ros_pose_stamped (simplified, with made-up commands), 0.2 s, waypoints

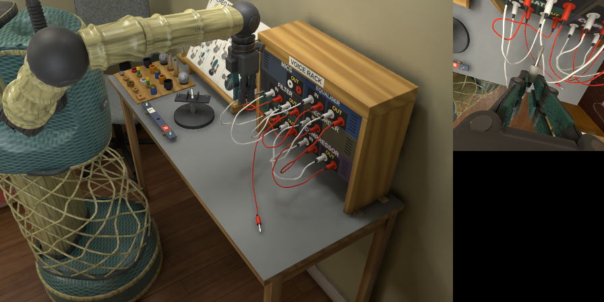R 701 -124 1113, 1 0 -100, 64 -77 0, 13. Camera 835 -1209 1827, -13 75 -65, 99 15 -3
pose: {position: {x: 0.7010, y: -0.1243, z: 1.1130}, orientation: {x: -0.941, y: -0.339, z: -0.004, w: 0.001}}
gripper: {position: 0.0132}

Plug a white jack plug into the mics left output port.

pose: {position: {x: 0.7398, y: -0.0895, z: 1.1085}, orientation: {x: -0.942, y: -0.337, z: -0.008, w: 0.001}}
gripper: {position: 0.0000}
